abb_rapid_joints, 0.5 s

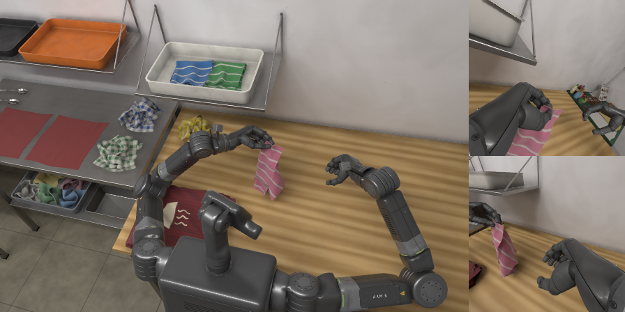R joints 80 70 -26 116 99 -79 51, 466 -243 247, -1 58 -82, 99 10 6, 32, tips 15 23 124, 21 70 125, 4 70 125, -13 70 122, -28 73 109. L joints 84 29 -39 114 69 -63 89, 515 -34 286, -11 -92 -38, -99 13 -3, 0, tips 16 -47 121, 21 -60 125, 4 -57 124, -13 -54 122, -28 -56 110. Torso joints 137. Base. Camera -298 -257 1293, 58 25 -78, 27 -96 -10
T_ROB_R: MoveAbsJ [80.4,69.9,-25.6,116.4,98.8,-79.1,50.9], vmax, fine, tool0;
T_ROB_R: g_MoveTo 31.5;
T_ROB_R: Set_thumb [15.1,23.4,124.4];
T_ROB_R: Set_index [20.7,69.9,125.3];
T_ROB_R: Set_middle [3.6,70.0,125.3];
T_ROB_R: Set_ring [-12.5,70.4,121.7];
T_ROB_R: Set_little [-27.9,73.2,109.1];
T_ROB_L: MoveAbsJ [83.6,29.0,-38.9,113.5,68.7,-62.7,88.9], vmax, fine, tool0;
T_ROB_L: g_MoveTo 0.0;
T_ROB_L: Set_thumb [15.9,-46.9,121.0];
T_ROB_L: Set_index [21.1,-60.2,125.4];
T_ROB_L: Set_middle [3.8,-57.1,124.1];
T_ROB_L: Set_ring [-12.8,-53.9,121.8];
T_ROB_L: Set_little [-27.8,-56.3,109.5];
Set_torso [137.3];
Set_base [0.0,0.0,0.0];

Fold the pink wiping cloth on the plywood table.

T_ROB_R: g_MoveTo 31.3;
T_ROB_R: Set_thumb [15.0,23.6,124.4];
T_ROB_R: Set_middle [3.6,69.9,125.3];
T_ROB_R: Set_ring [-12.6,70.3,121.7];
T_ROB_R: Set_little [-27.8,73.0,109.0];
T_ROB_L: Set_thumb [17.3,-56.9,116.9];
T_ROB_L: Set_index [20.3,-48.6,121.2];
T_ROB_L: Set_middle [4.1,-53.5,122.4];
T_ROB_L: Set_ring [-12.8,-54.4,121.8];
T_ROB_L: Set_little [-27.8,-56.7,109.5];
